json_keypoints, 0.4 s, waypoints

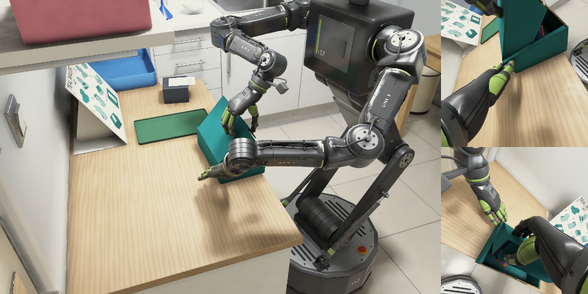R 446 37 960, -5 0 -100, 99 -13 -5, 51, tips 15 15 125, 21 77 125, 4 83 125, -12 88 122, -27 88 109. L 552 144 836, -2 10 -99, -11 99 10, 30, tips 55 -104 74, 26 -144 97, 4 -153 102, -17 -145 97, -40 -123 85. Base. Camera 919 864 1589, -35 -73 -59, -89 45 -3
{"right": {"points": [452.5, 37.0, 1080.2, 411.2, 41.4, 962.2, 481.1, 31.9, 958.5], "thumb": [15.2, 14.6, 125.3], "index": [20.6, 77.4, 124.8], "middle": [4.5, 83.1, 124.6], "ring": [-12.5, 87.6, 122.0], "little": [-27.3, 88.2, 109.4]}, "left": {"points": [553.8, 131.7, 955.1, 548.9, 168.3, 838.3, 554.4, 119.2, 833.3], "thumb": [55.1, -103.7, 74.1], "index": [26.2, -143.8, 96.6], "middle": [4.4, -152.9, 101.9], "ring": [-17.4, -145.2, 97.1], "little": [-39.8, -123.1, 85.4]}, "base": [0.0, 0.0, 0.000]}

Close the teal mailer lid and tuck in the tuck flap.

{"right": {"points": [459.0, 36.1, 1068.1, 412.9, 41.0, 947.8, 506.8, 28.5, 948.6], "thumb": [15.1, 0.3, 124.1], "index": [20.7, 90.0, 125.8], "middle": [4.4, 89.0, 125.1], "ring": [-12.5, 89.6, 122.0], "little": [-26.7, 89.0, 109.4]}, "left": {"points": [554.3, 131.5, 955.0, 549.6, 167.9, 838.1, 554.9, 119.3, 833.1], "thumb": [55.1, -103.6, 74.1], "index": [27.3, -143.4, 96.0], "middle": [4.3, -152.9, 101.9], "ring": [-17.3, -145.2, 97.1], "little": [-39.9, -122.3, 86.0]}, "base": [0.1, 0.1, 0.000]}
